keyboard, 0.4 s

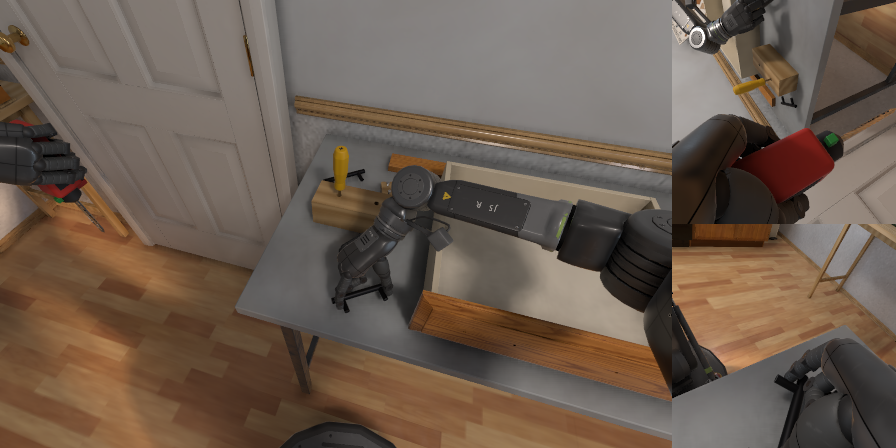R 49 549 281, 6 96 -27, -95 -3 -31, 57, tips 15 -4 125, 15 92 126, 7 45 63, -10 43 56, -22 41 51. L -426 320 396, -1 56 83, -96 -24 15, 15, tips 21 -32 123, 25 -75 126, 5 -50 112, -10 -38 102, -21 -41 100. Base. Head 5 48. Camera 583, 0 77 64, 100 0 0

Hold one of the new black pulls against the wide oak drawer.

R> r60 x15 L> x15
